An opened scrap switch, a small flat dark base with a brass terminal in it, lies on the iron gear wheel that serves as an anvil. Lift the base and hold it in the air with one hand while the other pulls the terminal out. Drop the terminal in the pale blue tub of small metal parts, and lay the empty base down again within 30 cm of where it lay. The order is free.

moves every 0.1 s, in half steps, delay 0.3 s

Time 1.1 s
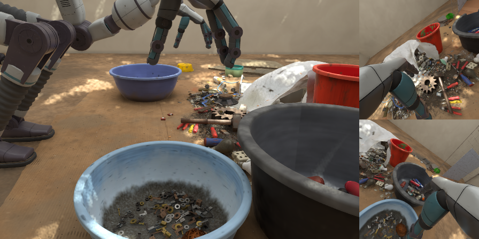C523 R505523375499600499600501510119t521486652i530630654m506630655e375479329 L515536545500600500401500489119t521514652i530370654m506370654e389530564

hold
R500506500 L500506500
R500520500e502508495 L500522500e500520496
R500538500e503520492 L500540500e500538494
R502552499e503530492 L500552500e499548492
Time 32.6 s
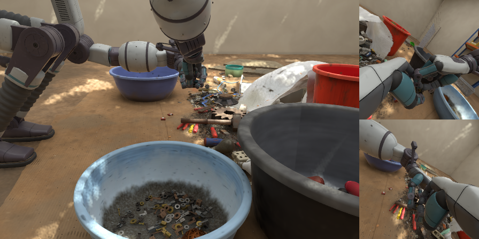C523 R514569497504598521532478592000t525548633i528570635m509556579e484461368 L513569500482540410402499520017t521470653i523418654m509446583e385544560

R500498500t504520488i504481488
R500496500t504521487i504480487 Lm500498498
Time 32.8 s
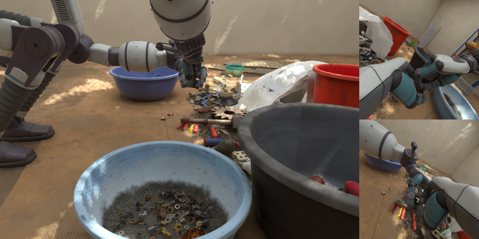C523 R514569497504598521532478592000t524548633i528570635m509556579e484460368 L513570500481540410402499520017t524470653i523418654m509446581e385544560

R500494500
R499492498
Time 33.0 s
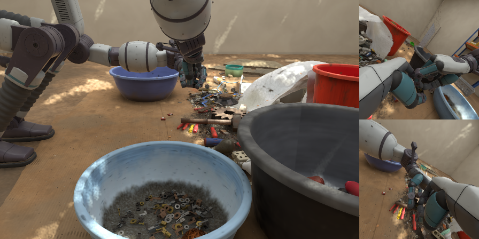C523 R514569497504598521532479592000t524549633i528570636m509556579e484460368 L513570500481540410402499520017t524470653i523418654m509445580e385544560

R499490498
R499486498
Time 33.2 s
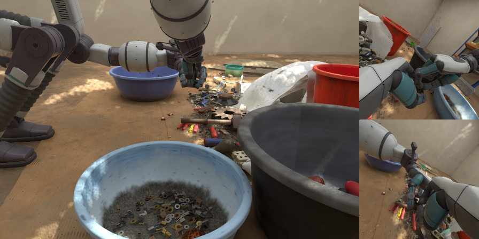C523 R514569497504598521532479592000t524549633i528570636m509556579e484460367 L513569500482539410402499520018t524470653i523418655m509444579e386544560

R499484498 Lt502463487
R498482496
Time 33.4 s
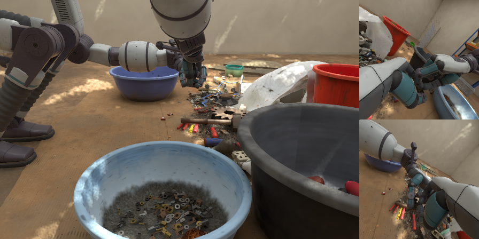C523 R514568497504598521532479592000t524549633i528570636m509556579e484459367 L513569500482539410402499520018t525470653i524418654m509444578e385544560

R498482496
R500478496
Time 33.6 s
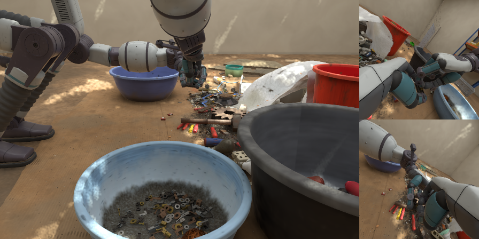C523 R514566497504598521532478592000t524549633i528571636m509556579e484458366 L513569500482539410402499520018t525469653i523418654m509444578e385544560

R501482497
R501490497
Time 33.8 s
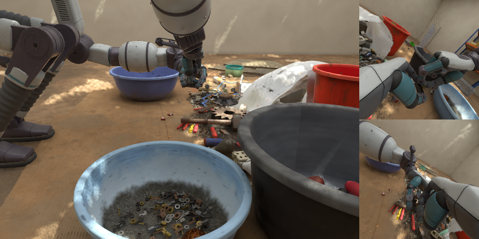C523 R514564496504598521532478592000t524549633i528571636m509556579e484457366 L513569500482539410402499520018t524469653i523418655m509444578e386544560

hold
hold
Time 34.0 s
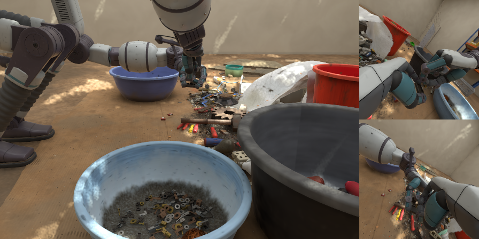C523 R514562496504598521532478592000t524549633i528571636m509556579e484455365 L513569500482539410402499520018t524469653i523418655m509444578e385544560

hold
R493500477498506501500t503518489i503482489m500500499 L510508513503496501500t501470491i504529490
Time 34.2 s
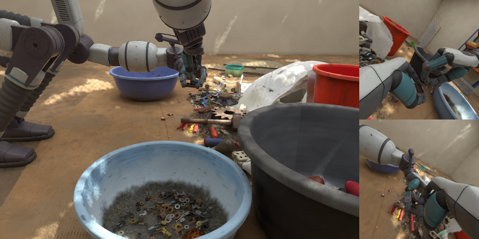C523 R514562496504598521532478592000t524549633i528571636m509556579e484455365 L513569500482540410402499520018t524469653i523418655m509444578e385544560

R485500448496514502500t502514492i502486492 L521518530504492500500t500476494i503522493
R476500417497522503500t502511494i501489494 L534528551509486501500t500481495i503518495
R473498403495526504500t503510495i502490495 L541536563511482500500t500484496i502515496
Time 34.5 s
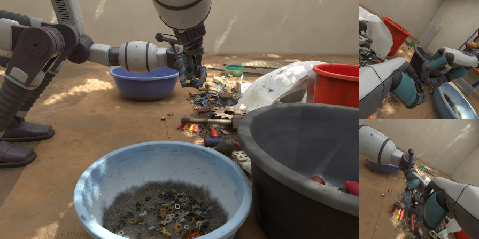C523 R514562496504598521532479592000t524549633i528571636m509556579e483455364 L513570500482540410402499520018t524469653i523418655m509444578e386544560

R468500392495528504500t502508495i501491495 L548542569511480500500t501486497i502513497
R467500390495530504500t502507496i501492496e400510412 L551544570511480500500t500488497i501511497
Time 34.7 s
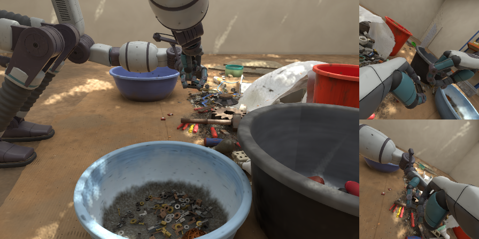C523 R512562489505598519538480590000t524549633i527571636m509556578e476458356 L516572504485541410401498516019t523470653i523418655m509444578e387544561

R466500386495530504500i501493496e397500415 L550542572513480501500t500489498i501510498
R466500388495530504500t502507496e401492424 L546542570513480501500t500490498
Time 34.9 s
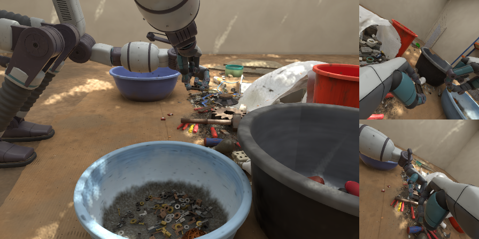C523 R509562479505598517547482587000t524548634i527571636m509556578e466460346 L521576511490545411400498510019t523470653i523418655m509444578e388543563

R466500388495530504500t502506497i501494497e404484432 L547540567513480499500i501510498
R469500389495530504500e410476440 L546540563511480500500t501491499i501509498
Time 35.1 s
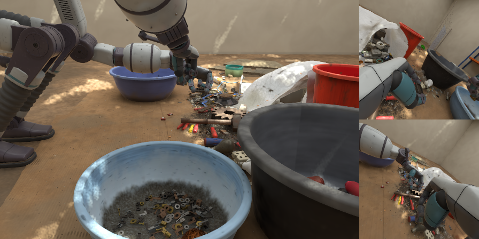C523 R505562467505599516556484581000t524548634i527570636m509556578e456460338 L526581518496548412400497503019t522470653i523417655m509444578e391543564

R469500389493530505500e412470444 L542538560511482500500
R466502388493530505500e412468450 L541536557511482500500
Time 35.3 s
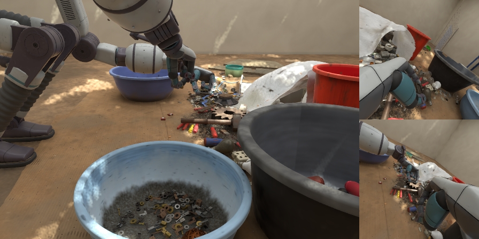C523 R502562456505599513565487575000t524548633i527570636m509556578e446459330 L531585525502551414400497496020t522470653i523417655m509444578e393542564

R466504388495530504500i501495497e417462457 L538534554511484500500t501491498
R468508388495530504500e424458462 L536534550511484500500
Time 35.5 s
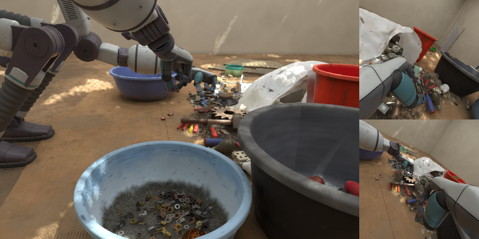C523 R499561444505599511572489568000t524548634i527570636m509556578e437456325 L536589532507554416401497490020t522470653i523417655m509444578e396542565

R469514389493530505500e433458469 L535532548509486501500
R467520390493530505500 L531534543509486501500t500492498
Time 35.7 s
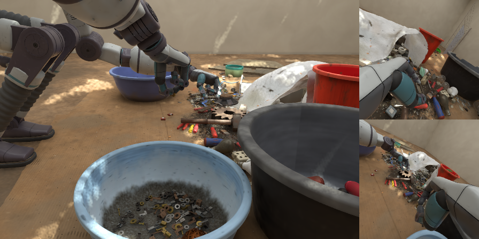C523 R495562433504600509579491560000t524548634i527570636m509556578e428452320 L540593538512557418401498484020t522470653i523417655m509444578e399541565

R468530392493530505500 L530532542509486501500
R470540396495528504500 L526532537509488501500
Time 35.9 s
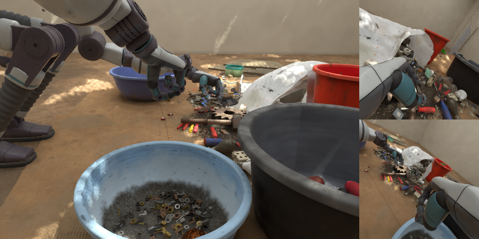C523 R492562421504600507585493551000t524548634i527570636m509556578e421448317 L544596543516559421402498479020t522470653i523417655m509444578e402541565

R473556405495526504500 L525532535507490501500
R477570414494522502500 L522530532506490500500
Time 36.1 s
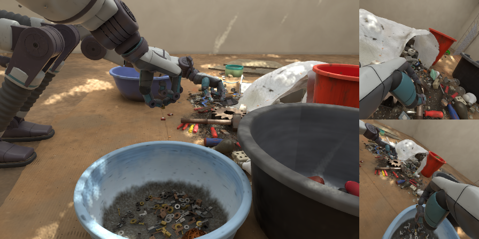C523 R488565410503600505591496542000t524548634i527571636m509556578e415444315 L547599547519561423403499475020t522470653i523417655m509444578e404540565

R482590436496516502500 L520530526506492500500
R488606455496512502500 L515532520504492500500
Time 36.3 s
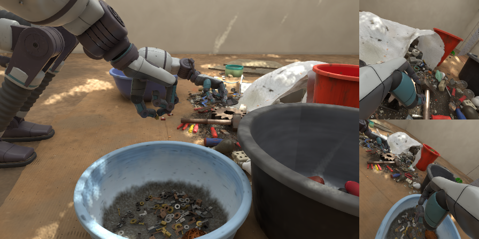C523 R485569400502600503594498533000t524548634i527571636m509556578e411442314 L550603551522563425404499471020t522471653i523417655m509444578e407539565

R492616475e534562518 L512532512
R496614484498504501500e536570524 L503536507
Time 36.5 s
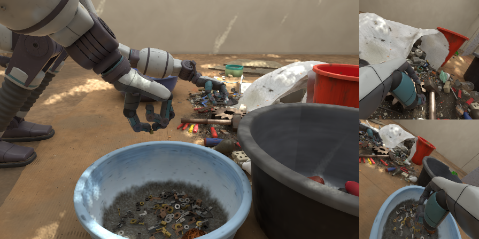C523 R483577391501600501596499526000t524548634i527571636m509556578e411444314 L552606555524564427405499468020t521471653i523417655m509444578e409539565

R497606488498504501500e530568524 L502530504
R495596489e522568526 L501526502
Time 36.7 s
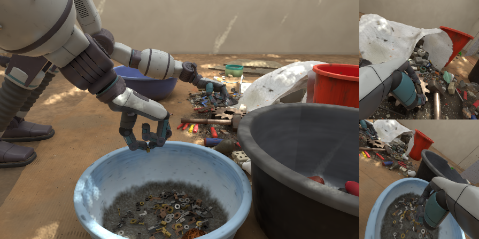C523 R482588387500600501597500523000t524548634i527571636m509556578e414451316 L554609556526565428406500466020t521471653i523417655m509444578e412538564

R497578493e516554522 L500522500
R498560494499502498500e510544518 L500520500
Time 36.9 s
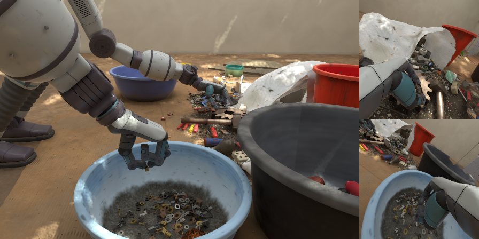C523 R481599386500600501598500522000t524548634i527571636m509556578e417458318 L554613557526565428406500466020t521471653i523417655m509444578e414538563

R498532496 L499518498
L501514497
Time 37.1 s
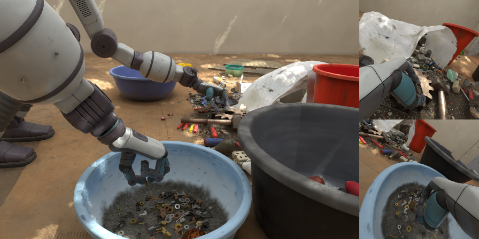C523 R481609385499600500598500521000t524548634i527571636m509556578e419464321 L554615557526565429406500466020t521471653i523417655m509444578e415537563

R503500501 L500514496502500499500
hold
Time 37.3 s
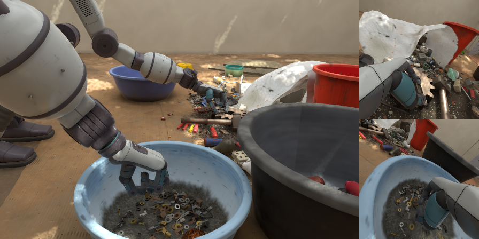C523 R480614384500600500598500520000t524548634i527570636m509556578e420467322 L554617557526565429406500466020t522471653i523417655m509444578e416537563

hold
hold
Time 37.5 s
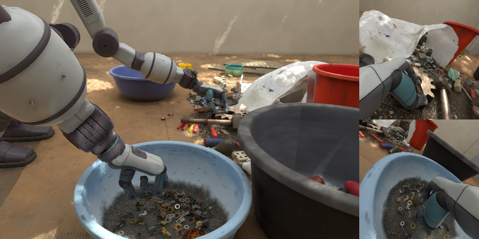C523 R480614384500600500598500520000t524548634i527570636m509556578e420467322 L554617558525565428406499466021t524472653i523418655m509444578e417537563

Rt501503499i501497499 L501508491t498495499i500503499
Rt501500500i500499500 Lt500501500i500501500
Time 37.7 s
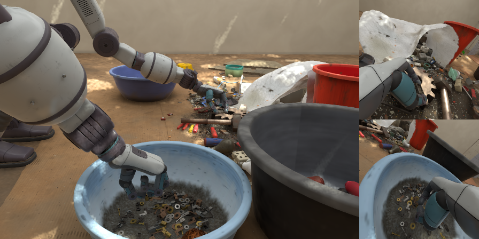C523 R481615384500600500598500520000t524548634i527570636m509556578e420467322 L554617558525565429406499466021t524472653i523418655m509444578e417537563

R500500500t500499500i500501500 L499506492i500499500
L499504492t500501500
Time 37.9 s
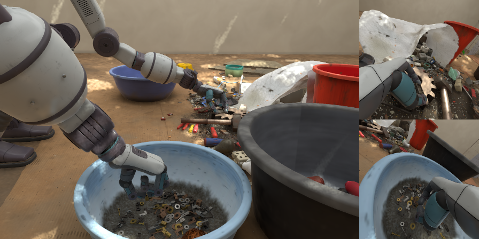C523 R481615384500600500598500520000t524548634i527570636m509556578e420467322 L554617558525565429406499466021t524472653i523418655m509444578e417537563

R500498500t500498500i500502500 Lt500502500i500499500
R500496500t500495500i500504500m500499506 L501500493
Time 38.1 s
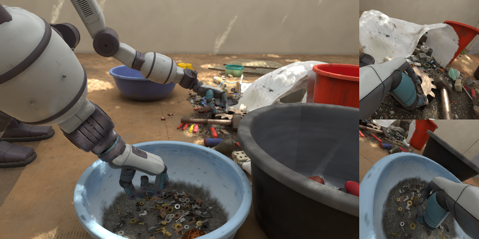C523 R481615384500600500598500520000t525548634i527570636m509556578e420467322 L554617558525566429406500466022t524472653i523417655m509444578e417537563

R500478500t500492500i499507500m500498509 L499490498t500506501i499495500m500500501
R500456500t500490500i499509499m500498509 L496474506t499511501i499489500m500501506
